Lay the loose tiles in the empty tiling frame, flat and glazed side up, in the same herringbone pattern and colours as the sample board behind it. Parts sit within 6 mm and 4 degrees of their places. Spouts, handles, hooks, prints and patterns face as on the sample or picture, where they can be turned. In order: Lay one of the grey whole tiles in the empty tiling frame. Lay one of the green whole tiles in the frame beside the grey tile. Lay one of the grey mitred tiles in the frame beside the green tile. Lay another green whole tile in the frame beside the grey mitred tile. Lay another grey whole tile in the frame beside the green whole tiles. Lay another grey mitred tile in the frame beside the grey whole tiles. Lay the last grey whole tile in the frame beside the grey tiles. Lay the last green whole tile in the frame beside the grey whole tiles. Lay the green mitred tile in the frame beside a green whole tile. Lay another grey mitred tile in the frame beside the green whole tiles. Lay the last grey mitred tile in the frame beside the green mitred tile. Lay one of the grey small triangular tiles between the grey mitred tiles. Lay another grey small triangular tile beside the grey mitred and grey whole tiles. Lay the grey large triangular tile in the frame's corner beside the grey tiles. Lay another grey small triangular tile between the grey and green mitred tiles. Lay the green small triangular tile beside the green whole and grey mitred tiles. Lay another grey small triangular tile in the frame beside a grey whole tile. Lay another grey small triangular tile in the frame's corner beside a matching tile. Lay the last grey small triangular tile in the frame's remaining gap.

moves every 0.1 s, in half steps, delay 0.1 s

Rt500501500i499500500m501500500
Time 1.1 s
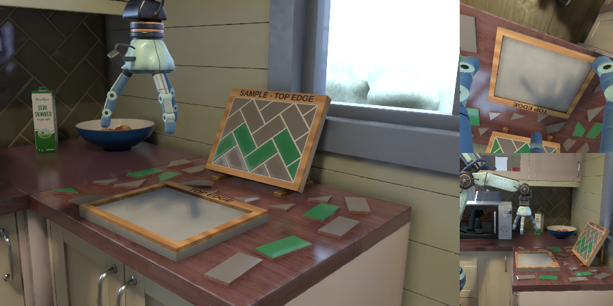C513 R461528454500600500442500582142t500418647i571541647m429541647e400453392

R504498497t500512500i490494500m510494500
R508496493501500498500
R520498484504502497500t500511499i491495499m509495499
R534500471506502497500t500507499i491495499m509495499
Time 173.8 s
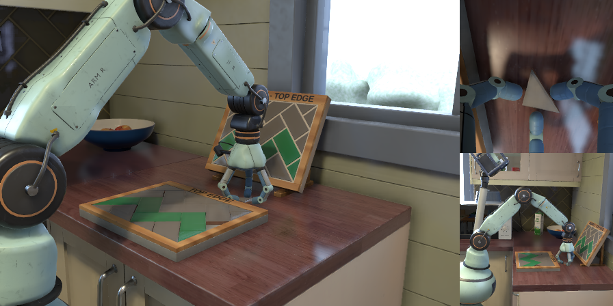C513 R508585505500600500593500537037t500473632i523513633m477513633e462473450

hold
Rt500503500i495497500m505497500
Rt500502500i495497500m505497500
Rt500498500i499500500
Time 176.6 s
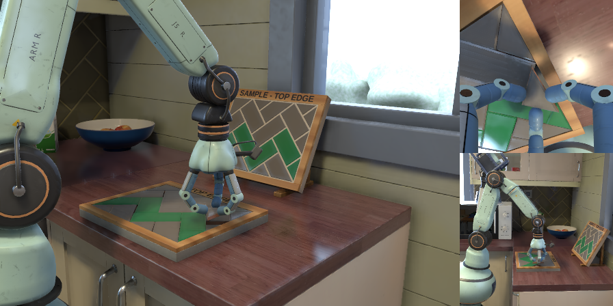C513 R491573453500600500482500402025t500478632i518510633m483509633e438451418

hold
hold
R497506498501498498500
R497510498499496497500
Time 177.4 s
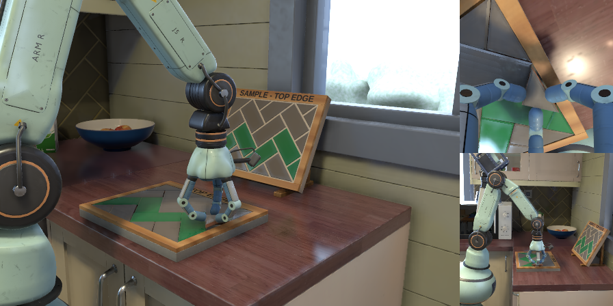C513 R490577453501600499482499402025t500478632i518510633m483509633e439451419

R500510500
hold
hold
Ri496498498m503499499
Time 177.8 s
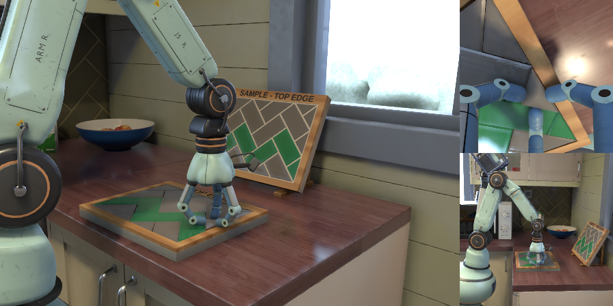C513 R490579453501600499481499402025t500478632i518510633m483509633e440452420

R500498500t500501499i499499499m501500499
R500494500t500499500i501501500m499501500
R500490500t500496500i503502500m497502500
R500484500t500494500i505503500m495503500
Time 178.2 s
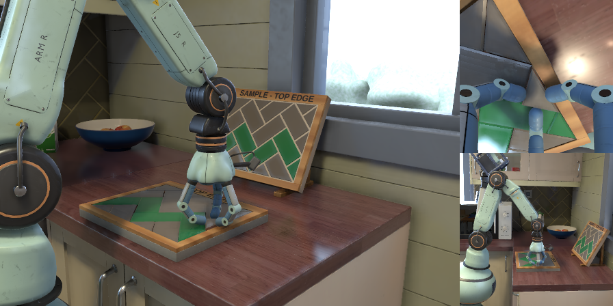C513 R490578453501600499482499402026t500478632i518510633m483509633e440452420

R500476500t500489503i514508506m485509506
R499458502t500484511i522513514m476514514
R503440504t500475514i520512512m477513513
R505424507i516509508m484509508
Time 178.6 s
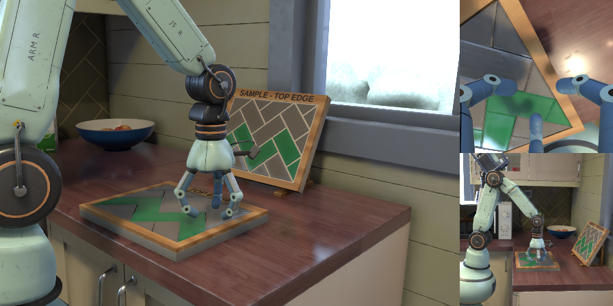C513 R490571453501600499481499402062t500463639i534520642m465520643e436451417

R508416511m493504502
R514412517
R518416521
R522418526
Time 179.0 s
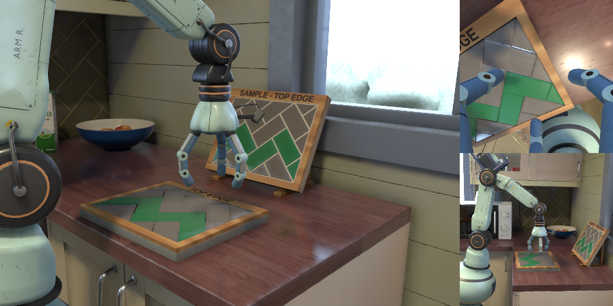C513 R493553456501600499482499402089t500447647i545526647m454526647e429449412

R525422533
R532428541502500501500
R538438547
R539454549
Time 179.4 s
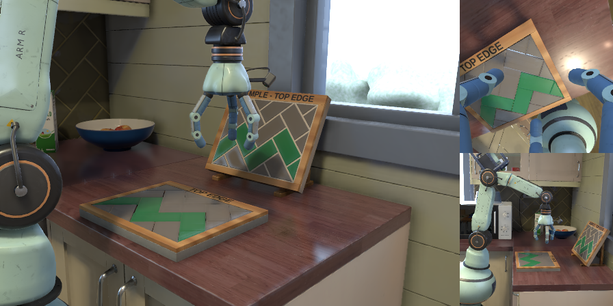C513 R498536464501600500482500402090t500447647i546526647m454526647e430449412

R537470548
R530484537
R518494521
R509498509
